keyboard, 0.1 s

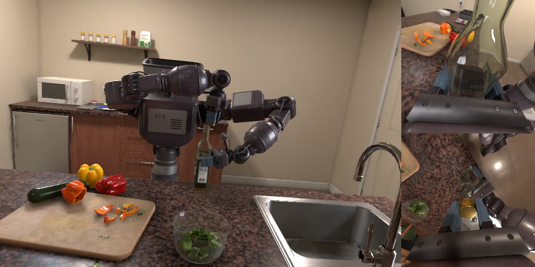R 69 198 1134, -8 100 4, 40 0 92, 32. L 45 376 1146, -98 16 -15, -16 -1 99, 62. Camera 514, 2 22 97, 100 -10 0

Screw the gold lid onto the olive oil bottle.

R> a2 w1 i1 j1 x32 L> x10
